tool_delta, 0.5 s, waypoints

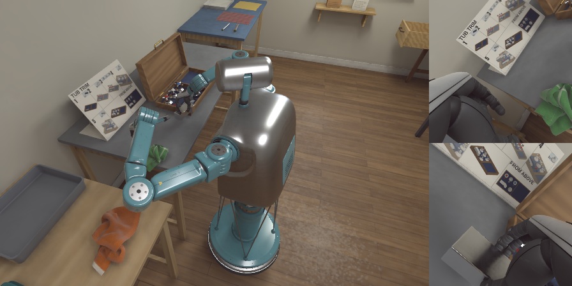R -166 908 1227, 0 100 0, -85 0 53, 40, tips 15 19 124, 24 74 125, 7 74 125. L -304 782 812, 0 100 0, 77 0 -64, 22, tips 15 -21 124, 15 -72 125, 6 -43 74. Base. Camera 1824, 1 69 72, 100 -1 0

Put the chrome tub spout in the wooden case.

R368583501499500480486t502526493i498486497m499487496 L500500500500500500499t500500500i500501500m500500500 B500500500
